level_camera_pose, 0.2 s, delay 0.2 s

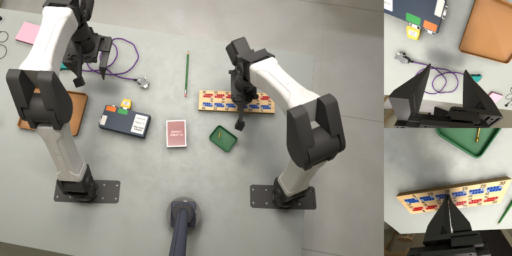R 149 914 351, 0 99 14, -100 0 1, 4. L -315 841 422, -5 100 -6, -99 -5 9, 75. Camera 948, 0 96 29, 100 0 0
R537728338500599514400500501004 L421710355495600494401495509075

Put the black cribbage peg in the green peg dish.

R536722336500599513400500501000
